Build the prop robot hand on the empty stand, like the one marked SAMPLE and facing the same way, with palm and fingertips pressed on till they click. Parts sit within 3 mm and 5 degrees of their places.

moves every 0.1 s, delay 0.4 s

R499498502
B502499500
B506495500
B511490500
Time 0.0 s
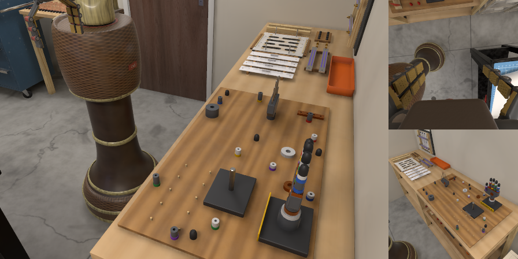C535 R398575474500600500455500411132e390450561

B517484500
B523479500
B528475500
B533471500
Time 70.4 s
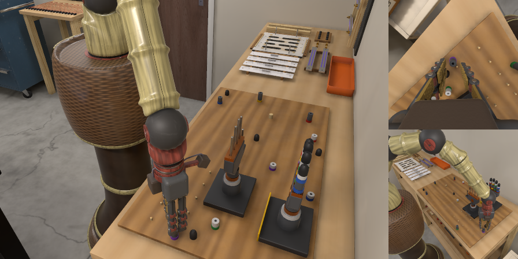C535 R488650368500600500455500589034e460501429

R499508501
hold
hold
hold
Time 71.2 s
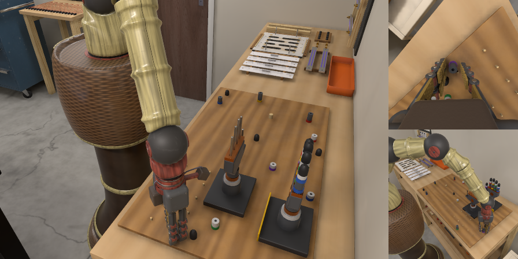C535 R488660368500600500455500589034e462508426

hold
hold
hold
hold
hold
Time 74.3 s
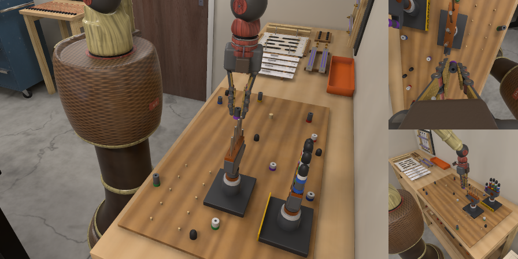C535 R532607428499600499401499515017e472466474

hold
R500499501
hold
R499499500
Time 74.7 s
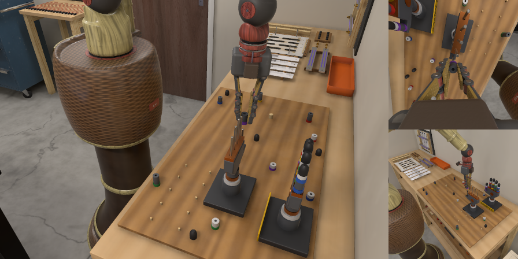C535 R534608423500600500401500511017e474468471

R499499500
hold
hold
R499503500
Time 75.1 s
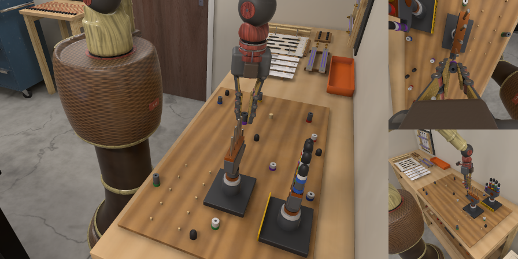C535 R535608423500600500401500512017e474468471

R498508500
R498510501
R499508501
R500505501
R499504500
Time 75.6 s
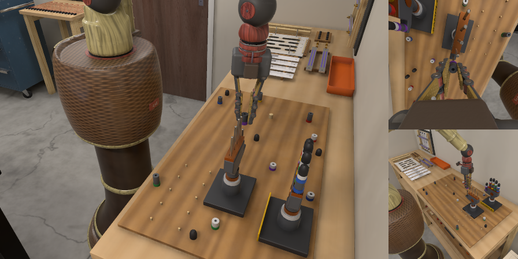C535 R535608423500600500401500512017e474469471

R499504500
R498505501
R499503501
hold
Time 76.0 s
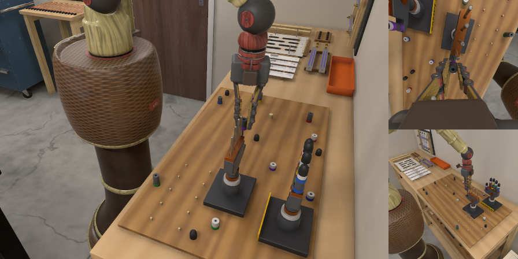C535 R535613423500600500401500512017e476471470

hold
hold
hold
hold
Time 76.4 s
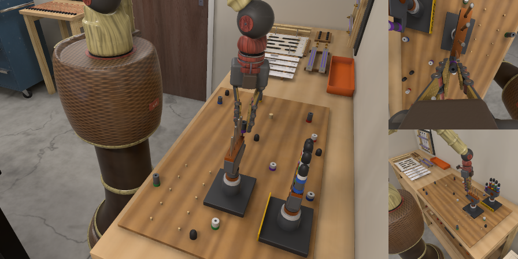C535 R535615423500600500401500512017e477472469

R498498501
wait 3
R499508501
R499517501
R499525501
R499526501
R499521501
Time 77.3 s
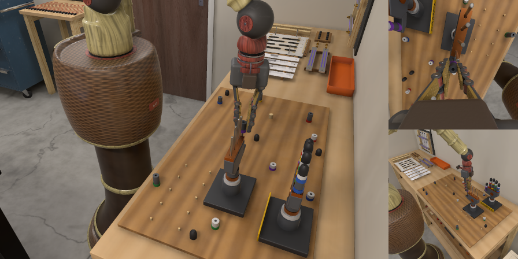C535 R534615423500600500401500512017e476472469

R499513501500500499512
hold
R498500501500500500500
hold
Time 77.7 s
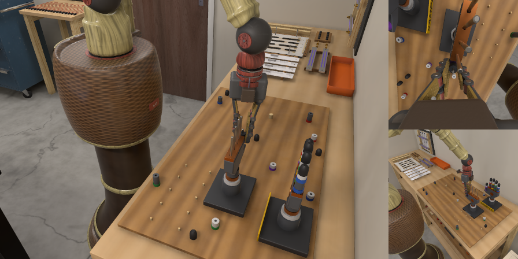C535 R535625423500600500401500512017e480477466

hold
hold
hold
hold
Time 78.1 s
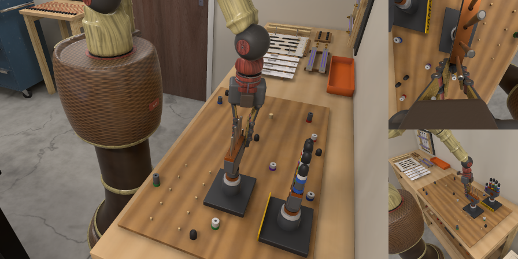C535 R534628423500600500401500512017e481479465

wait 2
R500487501
R500475503500500500505
R504465514
R507466530500501500500
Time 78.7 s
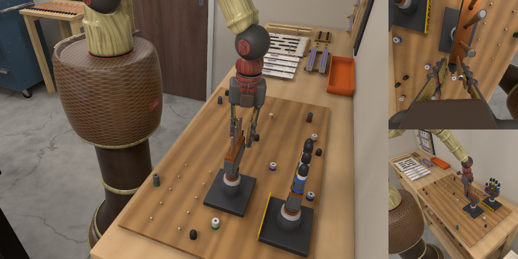C535 R534628423500600500401500512029e481479465

R514477544500502500500
R517491554500502500500
R518502557500502500500
R518505556501503500500
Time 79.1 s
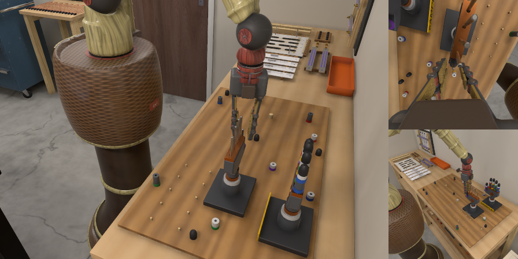C535 R535620425500600500401500512029e479474469

R517508556501503500500
R516510556501503500500
R516511555501503499500
R516512554501503499500
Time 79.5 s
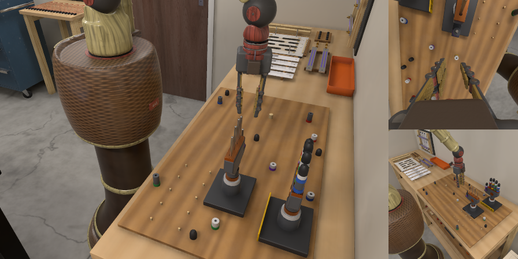C535 R541615445500600499401500514034e479469480

R516513554501503499500
R517514554501504500500
R517515554501504500500
R516516554501504499500
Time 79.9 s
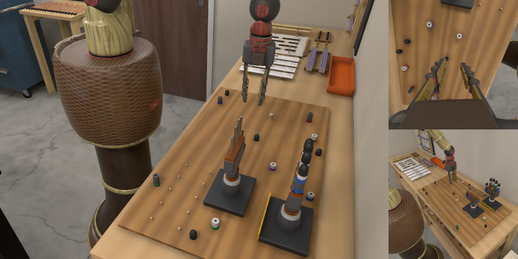C535 R548619468500600500402500519034e484470491

R516516554501503499500
R516516553501503499500
R516517553501503499500
R516519553501503499500
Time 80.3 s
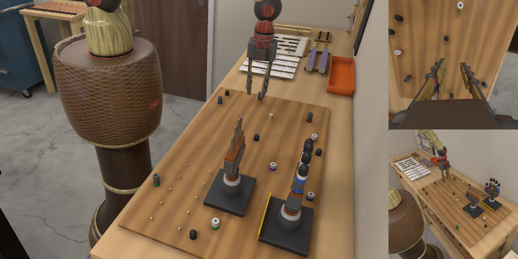C535 R555625490499600500403499524034e491474501

R516520552501503499500
R516520551
R514520546501502499500
R512519539
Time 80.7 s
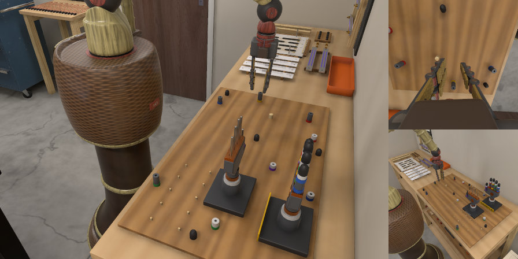C535 R562632513500600500404500528034e498480513

R508516527501501499500
R505512515501501499500
R501506505
hold
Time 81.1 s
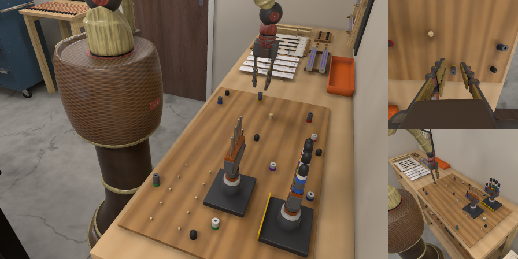C535 R569641534500600499405500531034e505489525

hold
hold
hold
hold
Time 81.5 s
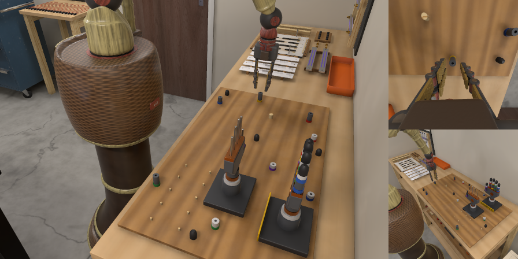C535 R571647542500600500405500533034e508494529

hold
R499498499
hold
hold
hold
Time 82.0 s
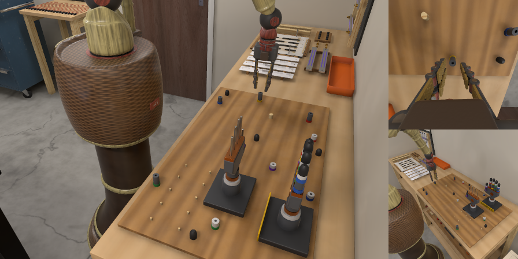C535 R571647542500600500405500533034e508494529

R499506499
R499514499
R498519499
R499518500
R499514500
R498508499
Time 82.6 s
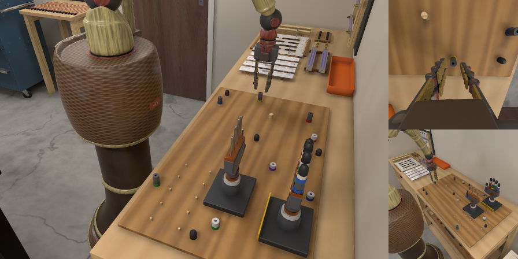C535 R571649542500600500405500533034e509495529

R498502499
hold
hold
R499498500500500500480
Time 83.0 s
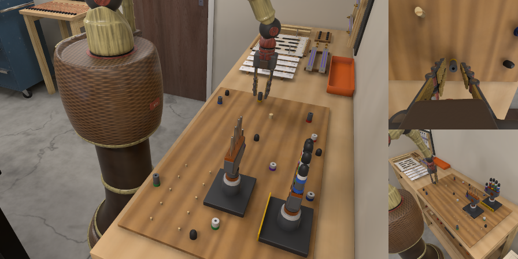C535 R572656542500600500405500533034e512501530

hold
hold
hold
R498498499
hold
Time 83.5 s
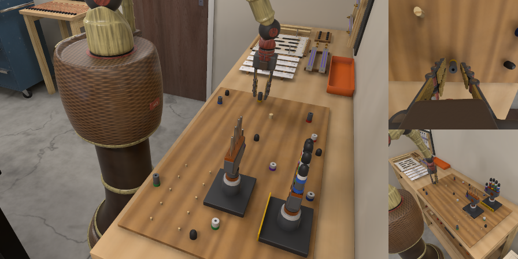C535 R572657541500600500405500533034e512502530

hold
hold
hold
hold
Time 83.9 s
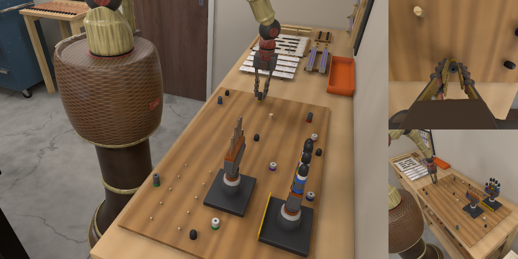C535 R572657542500600500405500533018e512502530

R498487498
R496475493
R493464482
R488461470
R486459462
R485460458
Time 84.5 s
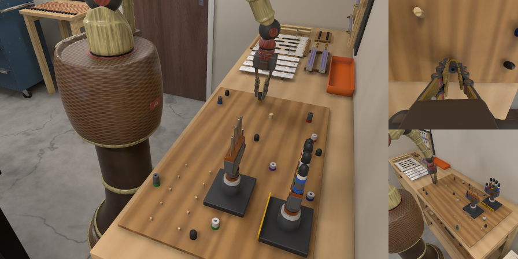C535 R571656541500600500405500533017e512501530

R485463456499501501500
R485464455
R484465454
R483466453
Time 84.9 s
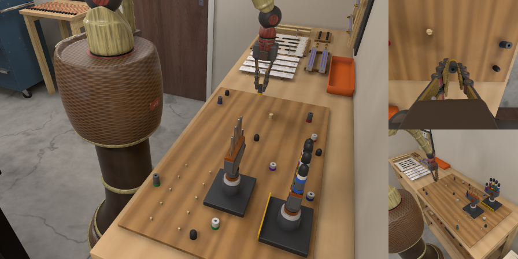C535 R568641531501600501406501533017e504488522

R482467452500501500500
R483468452
R483469451499501500500
R483470450
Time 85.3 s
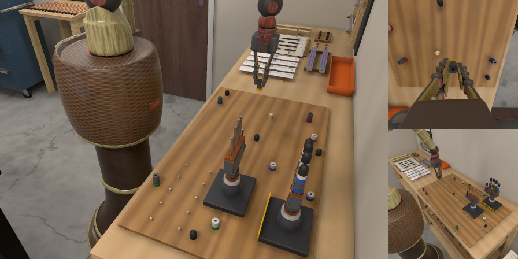C535 R562627513501600500406501534017e495476512

R483471450499501501500
R482472450
R482474449499501501500
R482474447
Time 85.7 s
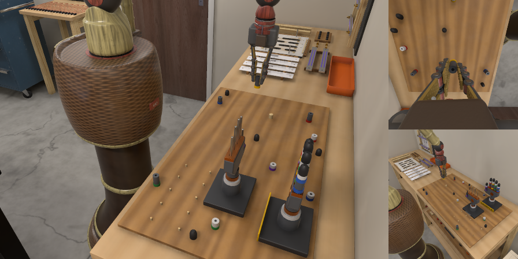C535 R556614493501600501406501535017e485468503

R481476447
R481477447499501500500
R481479447
R481481446
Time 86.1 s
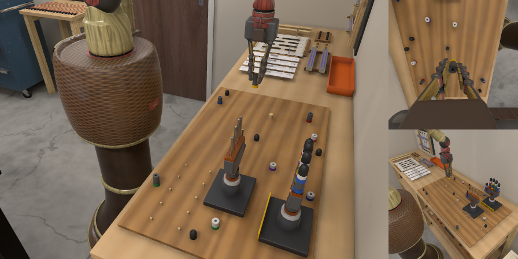C535 R549603473501600500407501536017e476462495

R481483445
R481485444499501501500
R481487444
R480489445499501500500
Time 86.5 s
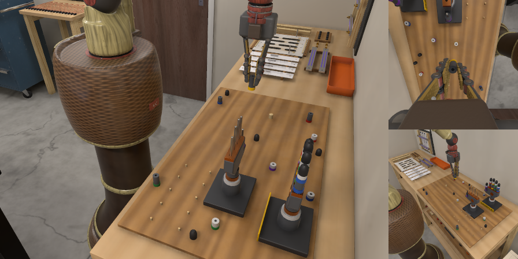C535 R542594452501600500407501537017e469459488

R481493449
R484496456
R489498468
R492499480
